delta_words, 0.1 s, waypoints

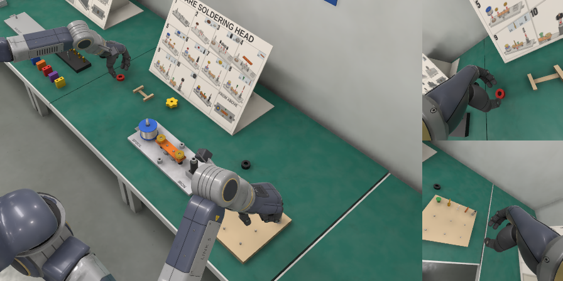R 97 905 587, 0 100 0, 88 0 48, 29, tips 15 24 125, 24 69 125, 6 69 125, -10 40 66, -21 39 59. L -318 1061 1276, 0 100 0, -54 0 -84, 36, tips 15 -22 125, 24 -72 125, 7 -72 126, -10 -40 66, -21 -39 60. Base. Camera 1097, 0 74 67, 100 0 0

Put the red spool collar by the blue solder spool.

R right 1 open 1t500500500i500500500m500500500r500501499l500500500 L down 7 near 2 tipaway 0 close 1t500500500m500500500r500500500l500500500 B500500500
